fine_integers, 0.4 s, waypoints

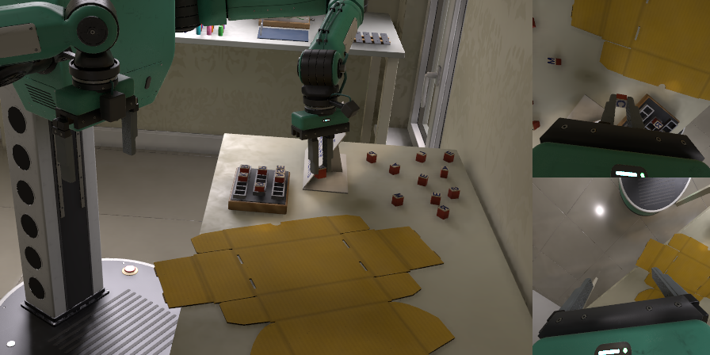R 459 -352 273, 0 0 -100, 0 100 0, 110. L 555 153 102, 14 -4 -99, -48 -88 -3, 19. Base. Camera 1194 -988 754, -50 73 -47, 81 58 6
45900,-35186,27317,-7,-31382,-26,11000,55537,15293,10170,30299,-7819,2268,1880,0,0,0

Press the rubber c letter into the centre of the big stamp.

45858,-35127,27455,-3,-31402,-14,11000,44789,12608,8957,28107,-14254,3085,0,-36,26,-3
